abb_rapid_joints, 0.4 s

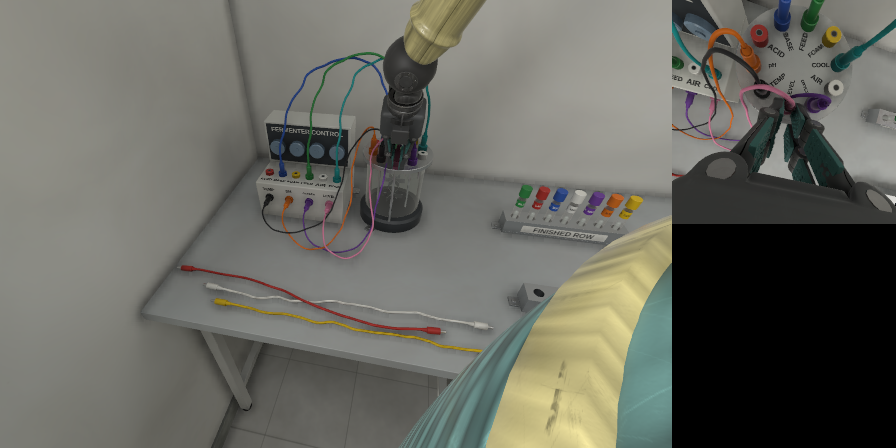R joints 148 1 11 117 -57 -23 87, 729 -175 232, 34 -16 -93, -47 -88 -1, 12. Torso joints 661. Base. Camera 134 133 602, 73 -20 -66, -27 -96 -1
MoveAbsJ [148.1,1.4,11.2,116.7,-56.6,-23.0,86.9], vmax, fine, tool0;
g_MoveTo 12.2;
Set_torso [661.0];
Set_base [0.0,0.0,0.0];

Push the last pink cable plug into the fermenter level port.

MoveAbsJ [148.2,1.6,11.4,116.7,-56.4,-23.3,86.8], vmax, fine, tool0;
g_MoveTo 26.4;
Set_base [-0.1,0.0,0.0];
